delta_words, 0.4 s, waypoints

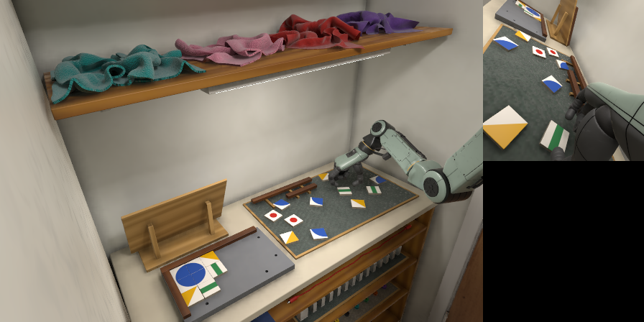R 383 729 1072, 0 100 -1, -100 0 4, 34, tips 20 19 134, 21 93 135, 8 52 90, -14 49 80. Camera 769, -3 48 88, 100 6 0

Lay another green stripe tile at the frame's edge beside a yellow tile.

R left 1 down 33 away 1 tipaway 0 close 1t500500500i500499500m500500500r500500499
